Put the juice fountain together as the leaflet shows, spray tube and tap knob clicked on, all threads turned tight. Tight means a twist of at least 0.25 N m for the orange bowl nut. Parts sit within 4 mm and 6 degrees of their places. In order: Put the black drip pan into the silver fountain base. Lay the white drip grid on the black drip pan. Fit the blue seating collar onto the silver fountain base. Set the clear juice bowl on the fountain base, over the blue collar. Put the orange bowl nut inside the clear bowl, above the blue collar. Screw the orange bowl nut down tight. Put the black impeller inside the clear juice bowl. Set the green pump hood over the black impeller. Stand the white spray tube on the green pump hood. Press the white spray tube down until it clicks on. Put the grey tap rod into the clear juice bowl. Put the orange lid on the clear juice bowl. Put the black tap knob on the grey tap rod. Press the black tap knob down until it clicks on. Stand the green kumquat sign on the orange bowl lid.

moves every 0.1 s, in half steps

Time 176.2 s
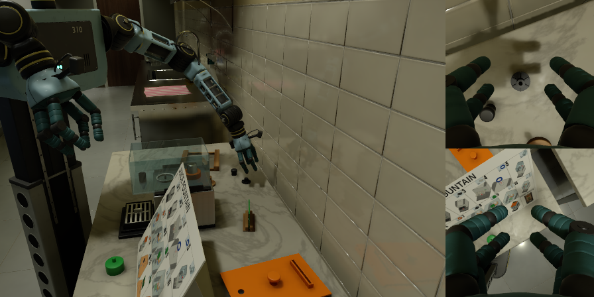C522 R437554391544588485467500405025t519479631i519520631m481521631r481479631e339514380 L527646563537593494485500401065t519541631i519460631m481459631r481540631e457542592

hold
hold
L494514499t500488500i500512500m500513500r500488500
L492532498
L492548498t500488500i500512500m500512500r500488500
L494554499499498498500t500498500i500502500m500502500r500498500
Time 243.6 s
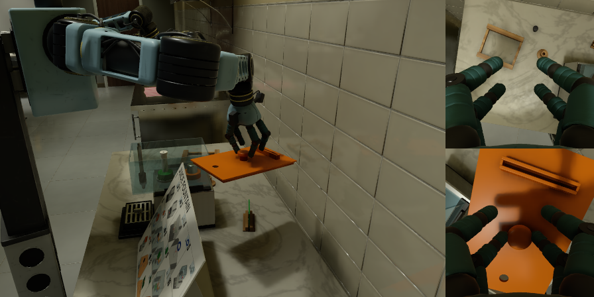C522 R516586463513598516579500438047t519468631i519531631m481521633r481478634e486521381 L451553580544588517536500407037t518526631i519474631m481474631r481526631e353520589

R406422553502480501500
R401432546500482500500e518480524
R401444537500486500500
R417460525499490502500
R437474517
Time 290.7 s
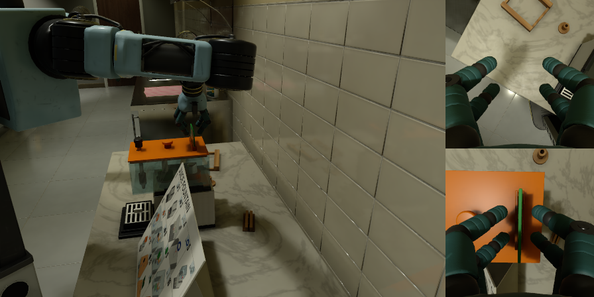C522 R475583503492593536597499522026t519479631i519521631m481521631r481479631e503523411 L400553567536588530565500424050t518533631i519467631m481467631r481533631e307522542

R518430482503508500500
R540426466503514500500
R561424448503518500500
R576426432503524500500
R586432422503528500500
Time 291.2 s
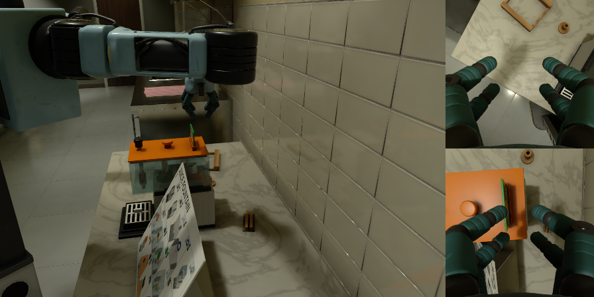C522 R482570498496592538599499514026t519479631i519521631m481521631r481479631e503518400 L400553567536588530565500424050t518533631i519467631m481467631r481533631e306522542

R591438415503530500500
R592444414503530500500
R588450415501528499500
R579456418501524499500
R562466432501516499500
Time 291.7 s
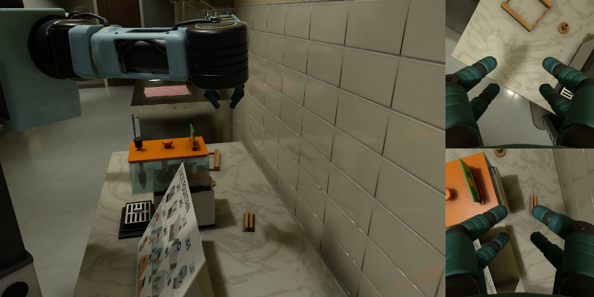C522 R502557479504591541600499492026t519479631i519521631m481521631r481479631e497515380 L401553567536588530565500424050t518533631i519467631m481467631r481533631e307522542

R545476449500510500500
R525486469500506500500
hold
hold
hold
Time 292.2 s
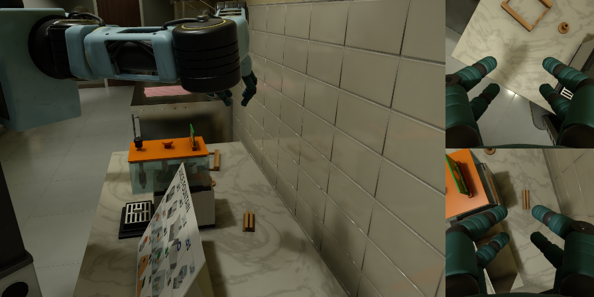C522 R509554473506591541599499487026t519479631i519521631m481521631r481479631e494515375 L401553567536588530565500424050t518533631i519467631m481467631r481533631e307522542

hold
hold
hold
hold
hold
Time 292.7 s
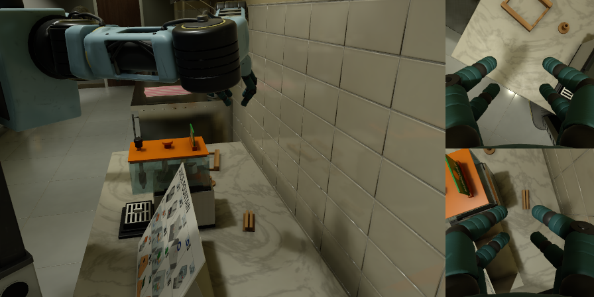C522 R508554472506591541599499487026t519479631i519521631m481521631r481479631e494515375 L401553567536588530565500424050t518533631i519467631m481467631r481533631e307522542

hold
hold
hold
hold
hold
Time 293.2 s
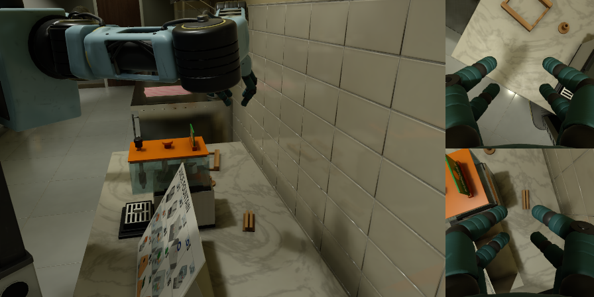C522 R508554473506591541599499487026t519479631i519521631m481521631r481479631e494515375 L401553567536588530565500424050t518533631i519467631m481467631r481533631e307522542

hold
hold
hold
hold
hold
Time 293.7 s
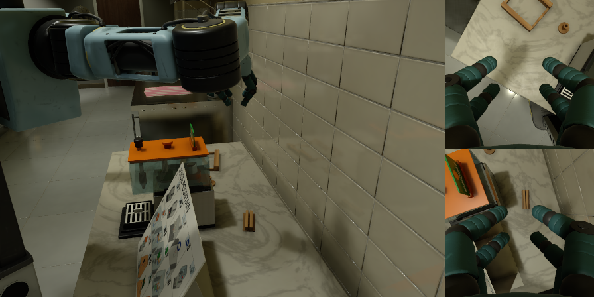C522 R508554473506591541599499487026t519479631i519521631m481521631r481479631e494515375 L401553567536588530565500424050t518533631i519467631m481467631r481533631e307522542

done
